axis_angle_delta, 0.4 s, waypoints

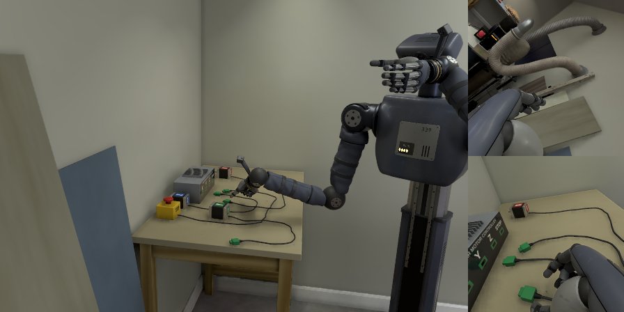R 250 -670 55, 20 -68 -70, -96 -28 0, 25, tips 15 19 124, 15 75 125, 6 43 75, -10 40 66, -21 39 59. L 474 4 607, 63 -77 2, -77 -62 14, 96, tips 15 12 123, 21 -106 124, 4 -106 125, -13 -107 122, -28 -104 102. Base. Camera 1421 398 614, -71 -66 -24, -68 73 2

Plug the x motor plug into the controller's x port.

right position: -0.6 -0.4 -1.3; thumb: 0.0 0.0 0.0; index: 0.0 0.0 0.0; middle: 0.0 0.0 0.0; ring: -0.1 0.0 0.0; little: 0.1 0.0 0.0
left position: 0.0 0.0 0.0
base: 0.0 0.0 0.0
